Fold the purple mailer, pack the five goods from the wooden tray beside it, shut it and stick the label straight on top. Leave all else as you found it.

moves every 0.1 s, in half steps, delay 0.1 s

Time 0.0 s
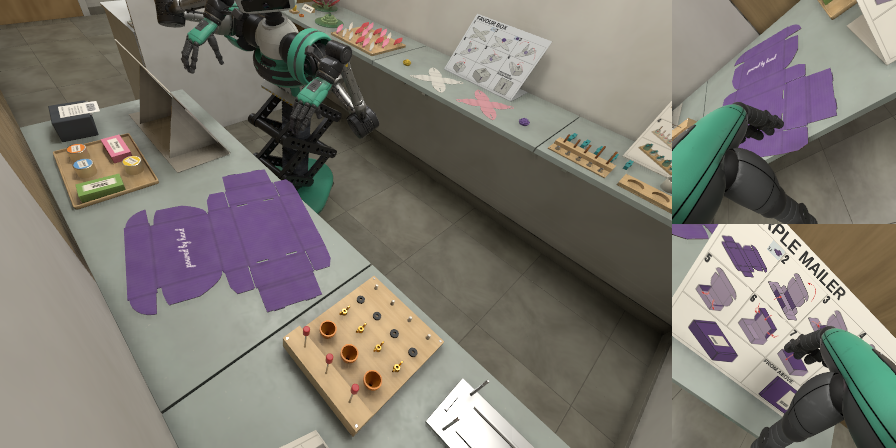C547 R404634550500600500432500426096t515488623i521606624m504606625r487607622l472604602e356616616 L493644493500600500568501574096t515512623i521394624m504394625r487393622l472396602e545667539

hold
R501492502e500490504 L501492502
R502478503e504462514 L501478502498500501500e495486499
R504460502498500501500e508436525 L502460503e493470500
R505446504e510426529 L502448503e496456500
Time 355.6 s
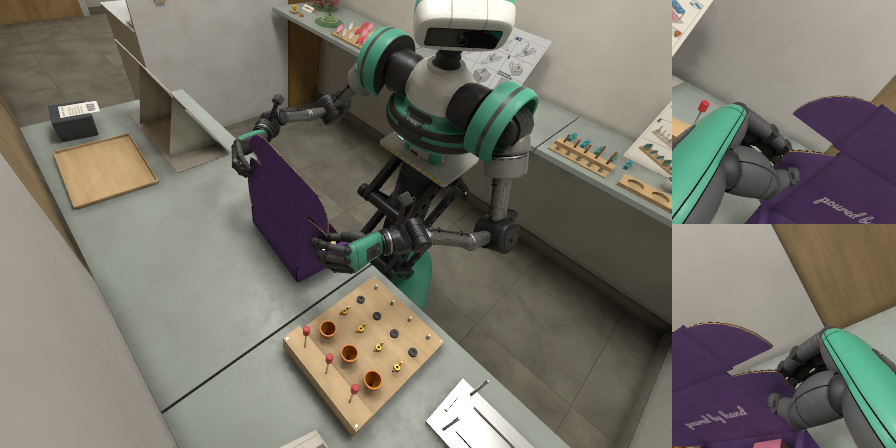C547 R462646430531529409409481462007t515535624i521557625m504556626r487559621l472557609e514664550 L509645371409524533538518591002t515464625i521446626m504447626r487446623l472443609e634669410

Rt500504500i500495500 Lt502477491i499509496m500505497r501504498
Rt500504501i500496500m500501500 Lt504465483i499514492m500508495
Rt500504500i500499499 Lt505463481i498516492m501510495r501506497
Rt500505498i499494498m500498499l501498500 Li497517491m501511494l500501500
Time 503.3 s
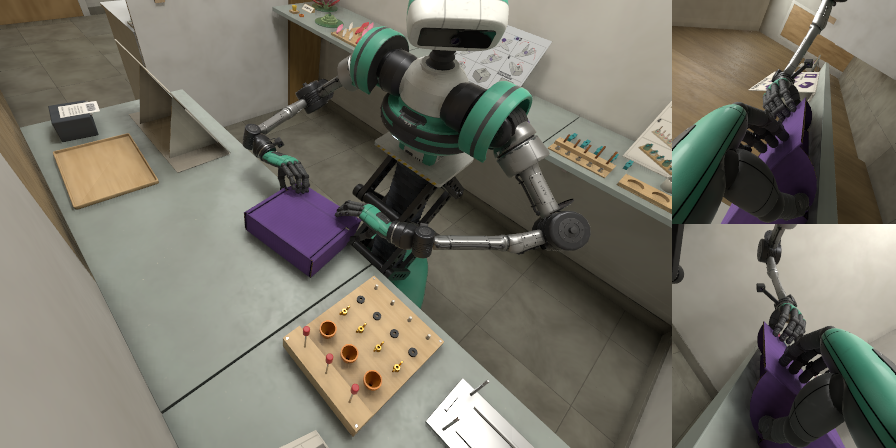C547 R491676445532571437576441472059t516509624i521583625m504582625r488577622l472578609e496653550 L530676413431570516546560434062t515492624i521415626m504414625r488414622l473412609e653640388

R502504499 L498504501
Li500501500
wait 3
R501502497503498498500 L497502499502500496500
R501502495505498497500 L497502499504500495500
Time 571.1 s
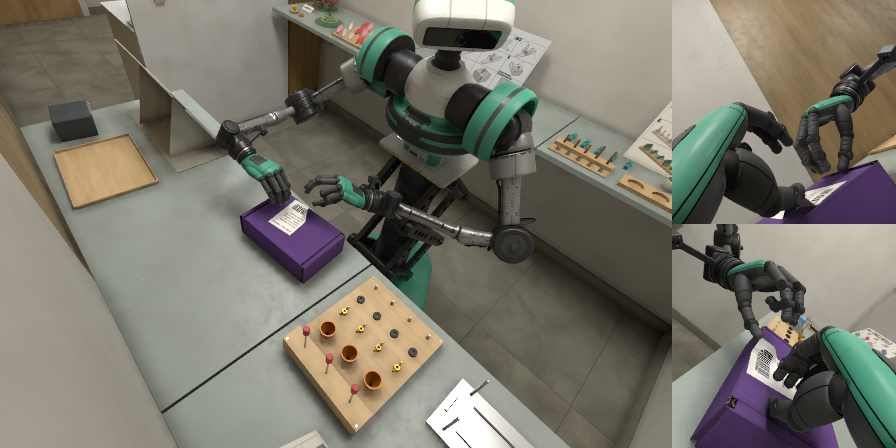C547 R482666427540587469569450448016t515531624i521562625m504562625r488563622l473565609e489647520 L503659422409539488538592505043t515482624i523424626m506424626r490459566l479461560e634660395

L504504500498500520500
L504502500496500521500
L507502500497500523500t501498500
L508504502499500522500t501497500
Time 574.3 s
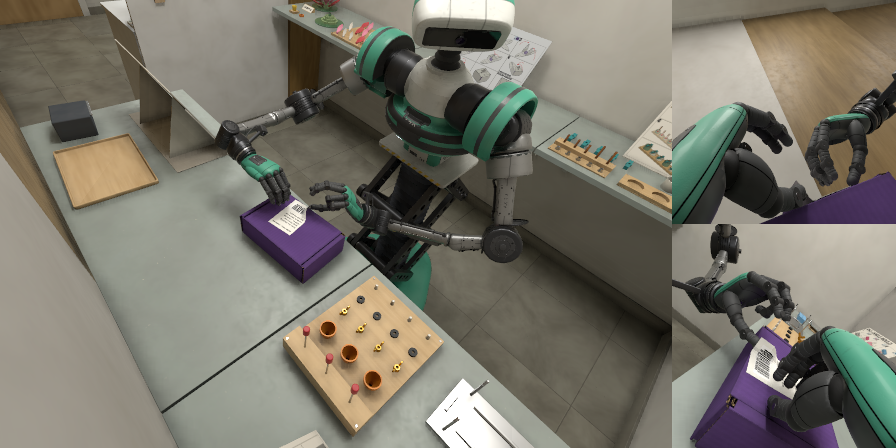C547 R482666427540586469569450448016t515532624i521562625m504562625r488563622l473565609e489647520 L505661421401511487511599502044t515483625i523424626m506424626r490459566l479461560e630662396

L494498497503500482500
L495498499503500482500
L497496502
hold
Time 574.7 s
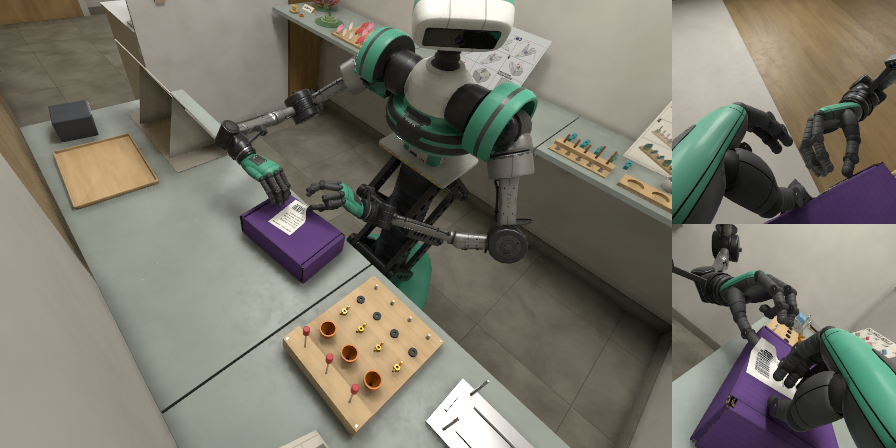C547 R482666427540587469569450448016t515531624i521562625m504562625r488563622l473565609e488647520 L503661421404524487524597503044t515483625i523424626m506424626r490459566l479461560e633662396

L500500500
hold
L499500498501502497500t500497500i500503500m500504500
L496502498502504487500t500491500i500509500m500506500
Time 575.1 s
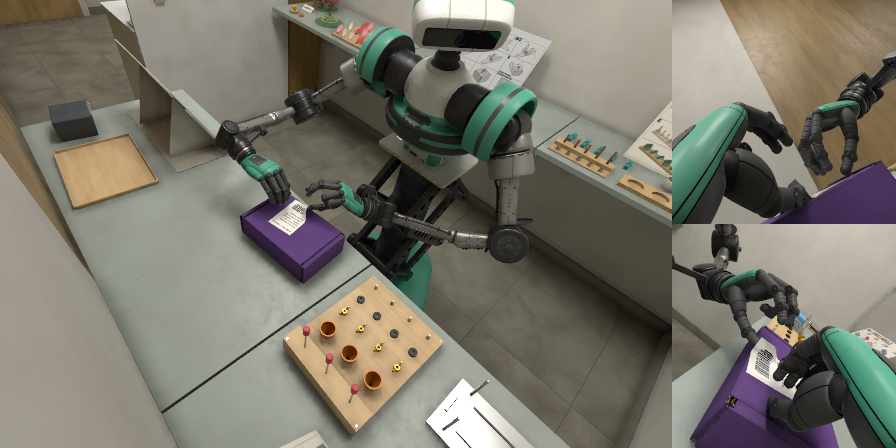C547 R482666427540587469569450448016t515531624i521562625m504562625r488563622l473565609e488647520 L503661421404526487525597503044t515483625i523424626m506424626r490459566l479461560e633662396

L494502494501506478500t500489500i500506500m500506500
L494502494503506473500t500495500i500506500m500506500
L494502494502508471500t500496500i500504500m500505500
L495502496502510471500t501492498i500506499m500505498r500500499l500500499
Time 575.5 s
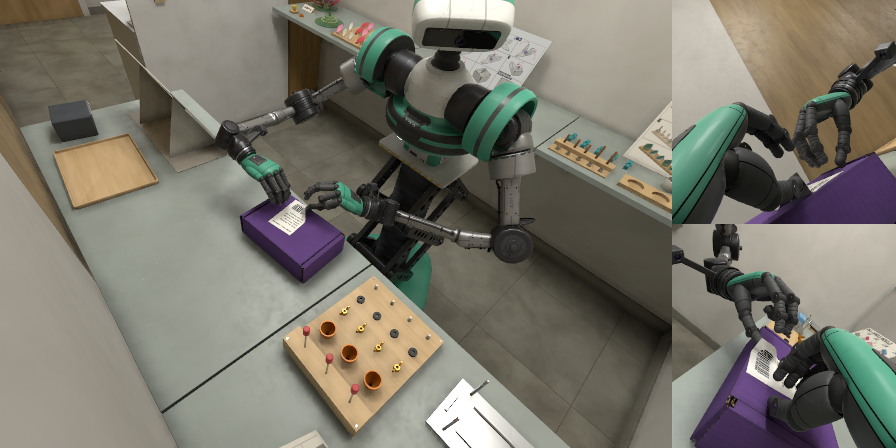C547 R482666427540587469569450448016t515531624i521562625m504562625r488563622l473565609e489647520 L502662420408538491538592504027t515474625i523432626m506431626r490459566l479461560e635661395

L495502496501512469500t500498500i500501500m500502500r500501500l499500500
L495504496501512469500l500500501
L492504495501512469500l500500501
L492502495501514469500
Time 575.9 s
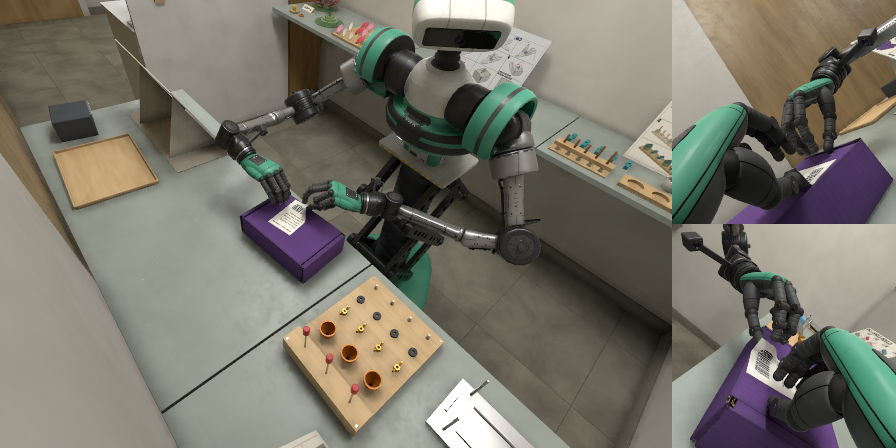C547 R482666427540587469569450448016t515531624i521562625m504562625r488563622l473565609e489647520 L502664420418557498557582501021t515471624i523435626m506435625r490460566l478461560e633654387

L494502497500514472500r500499500
L495500499498512478500
L495500503498512480500e463428457
L495500503499510482500e453400451
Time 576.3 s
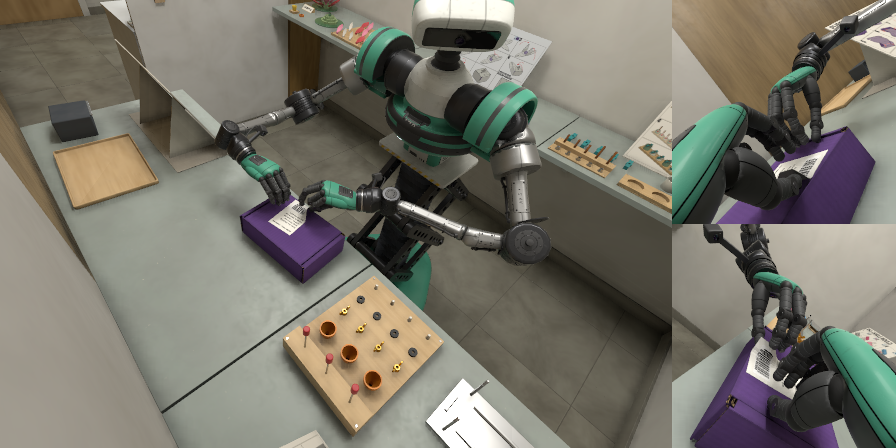C547 R482666427540587469569450447016t515532624i521562625m504562625r488563622l473565609e488647520 L500665419430572505571570495022t515472625i523434626m506435626r490460566l478461560e626641377

L495500499499510482500e445380454
L495500496499508482500e442370465
L495502496499508482500e441374479
L498500492496506486500e458404492
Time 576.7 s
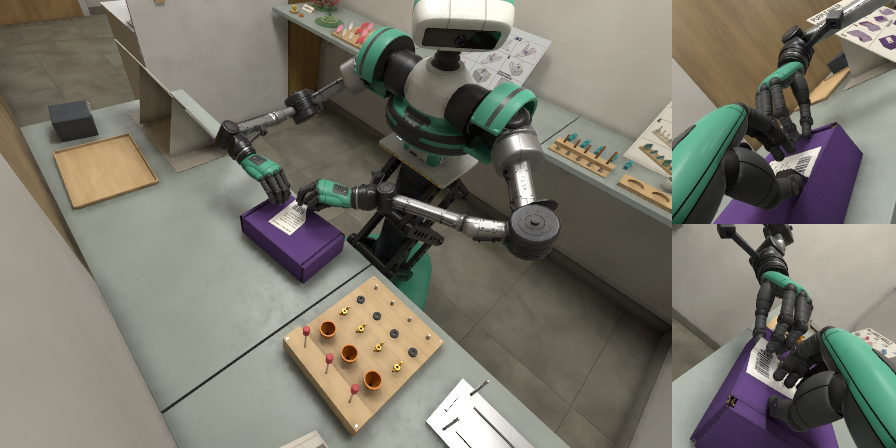C547 R482666427540587469569450447016t515532624i521562625m504562625r488563622l473565609e488648520 L500665420440579509579561489022t515471625i523434626m506435626r490460566l479461560e616619368

L499500494e483454498
Rt501495501 Le496488500
hold
hold
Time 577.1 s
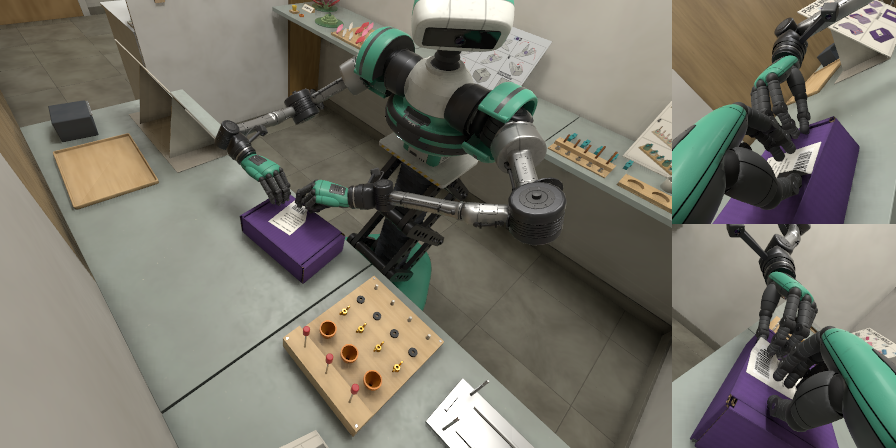C547 R482666427540587469569450448016t515531624i521562625m504562625r488563622l473565609e489647520 L499665419445583509582556486022t515471625i523434626m506435626r490460566l479461560e611607367

hold
hold
Lt500502500
L499500503
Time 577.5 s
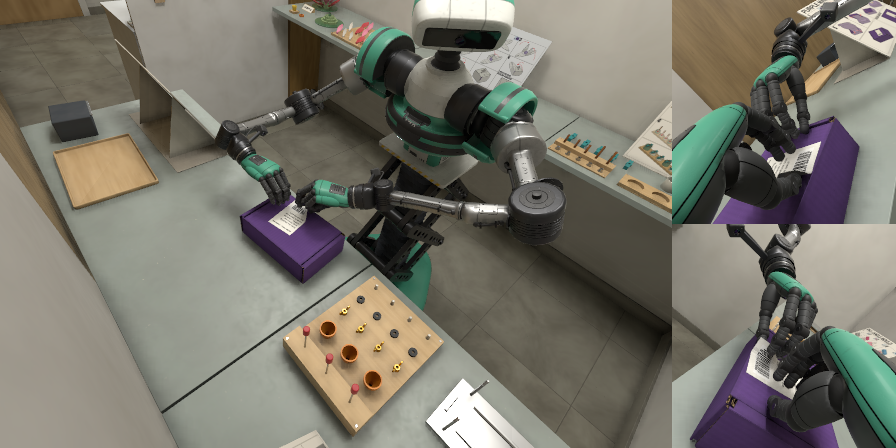C547 R482666427540587469569450448016t515531624i521562625m504562625r488563622l473565609e488647520 L499665419445583509582556486021t515471624i523434626m506435626r490460566l479461560e611607367

hold
hold
Li500501500m500501500
L502502499t500496500i500506500m500506500e502496499
L504504500e502494499
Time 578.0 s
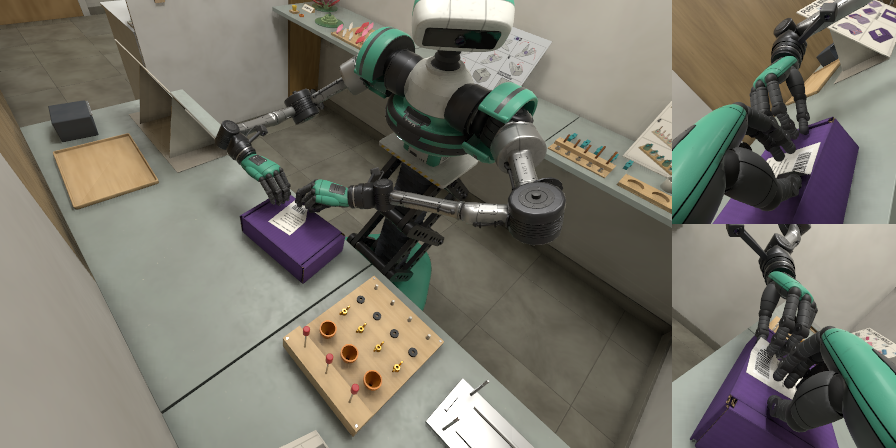C547 R482666427540587469569450448016t515531624i521562625m504562625r488563622l473565609e489647520 L499665419445583509582556486022t515472624i523435626m506435626r490460566l478461560e610607367

L504504500t500496500i500506499m500506499e499488498
L504504500t500496500i500506499m500506499e496490500
L504504500i500505500m500505500
L503502498t501497500i500504500m500505500
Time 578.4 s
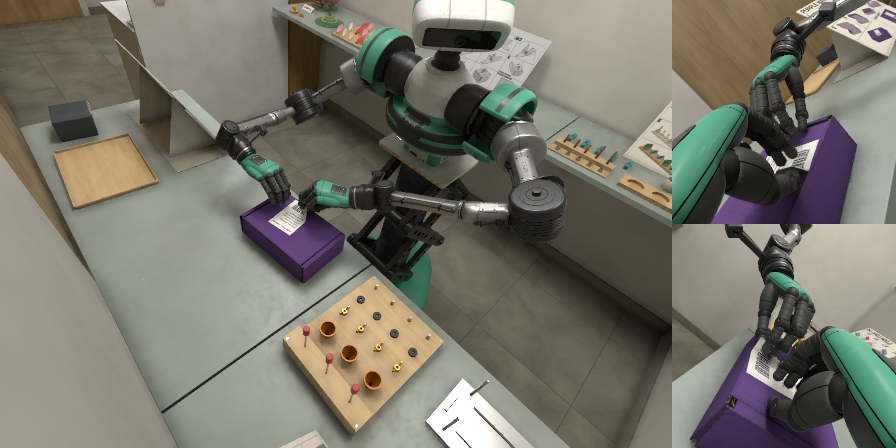C547 R482666427540587469569450447016t515531624i521562625m504562625r488563622l473565609e488648520 L500666419445583509582556486008t514466624i523442625m506443625r490460566l479461560e610605367

L504504500t500497500i500504500m500505500
L504504500t500497501i500505500m500501500
Lt500499500i500501500m500502499l500500499
L502502499t501496498i499501499m500505497r500500498l500500498
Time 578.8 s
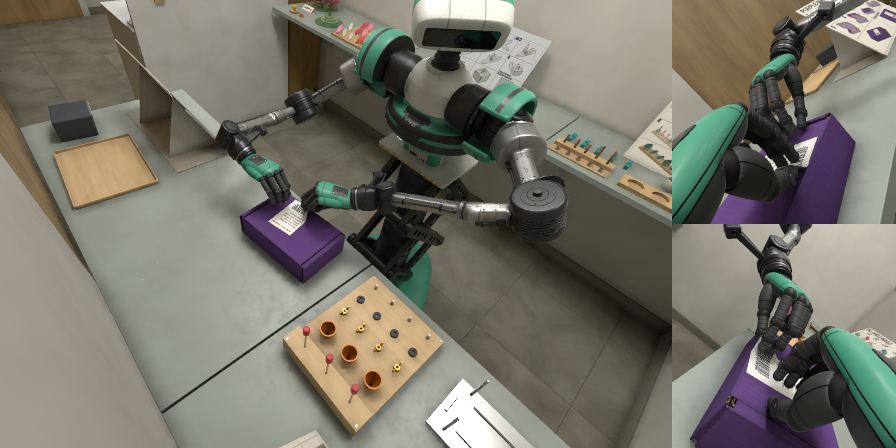C547 R482666427540587469569450448016t515531624i521562625m504562625r488563622l473565609e488648520 L501666419445583509582556486000t515462624i524447626m506446626r490460566l479461560e611606367

Rt501495500 Lt501493497i499502498m500508496r500500497l501500497
Lr500500497
Lt501492497i500503499m499508496r500500497l501499497
Lr500500497
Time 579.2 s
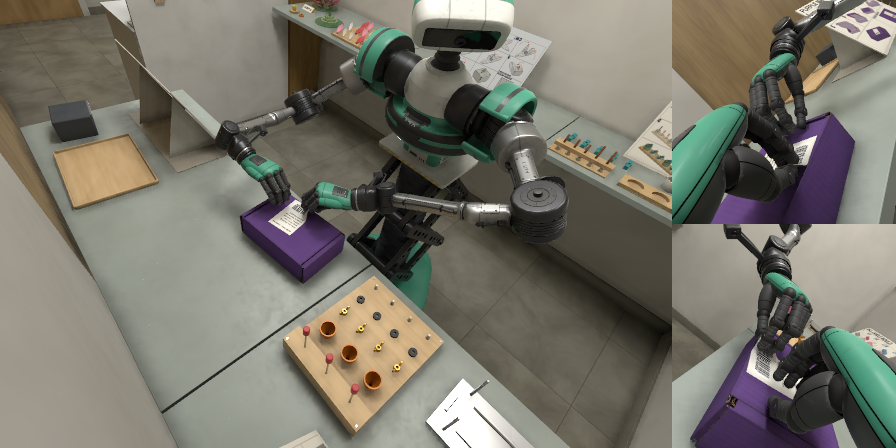C547 R482667427540587469569450447016t515531624i521562625m504562625r488563622l473565609e488648520 L501667419445583509582556486000t515461623i523450624m507446626r490460564l479461557e611606367

Lm499509496r500500497l500500498
Rt501496502 Lr500500497l500500498
hold
Lt502492497m499508496r500499497l500499498
Rt501496501
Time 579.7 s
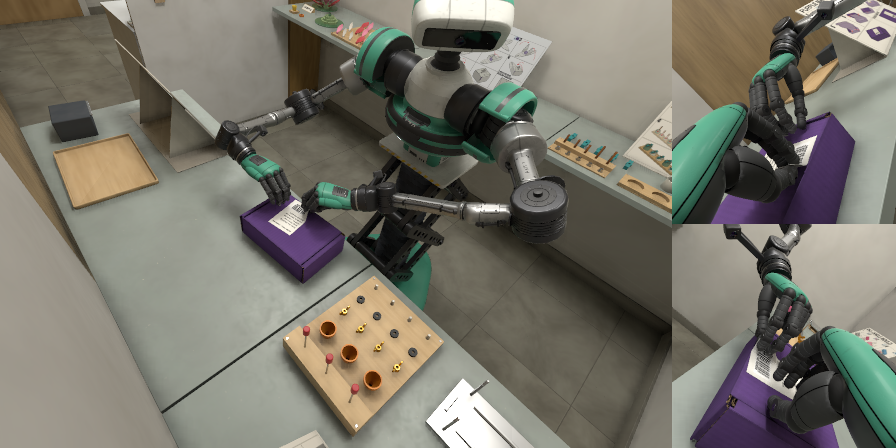C547 R482666427540586469569450448016t515532624i521562625m504562625r488563622l473565609e488648520 L501667419445583509582556486000t515461623i523451624m507446626r490459558l479460553e611606367

hold
L500498500503500501500r499499498l500499498
L502492499508502505500
L501490497510502506500
L501488497511500507500
